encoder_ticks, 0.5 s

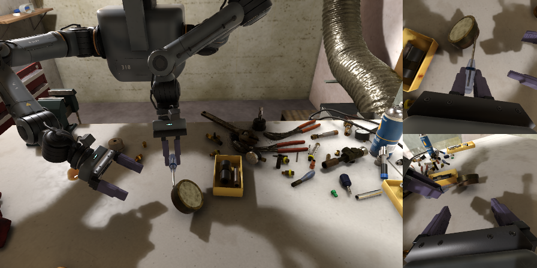R joints 99 28 -124 89 4 22 -92, 588 43 73, 15 88 -45, 99 -17 0, 94. L joints 123 26 -126 122 -63 -16 9, 506 147 73, 52 7 -85, 13 -99 0, 22. Torso joints 684. Base. Camera 1095 251 555, -83 -2 -55, -1 100 -2
3173,2372,633,3056,2097,2294,1006,94,3447,2338,620,3436,1335,1866,2149,22,684,0,0,2048

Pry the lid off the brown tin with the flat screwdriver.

3165,2355,638,3042,2096,2290,1008,94,3454,2350,618,3440,1333,1869,2141,0,684,0,0,2048
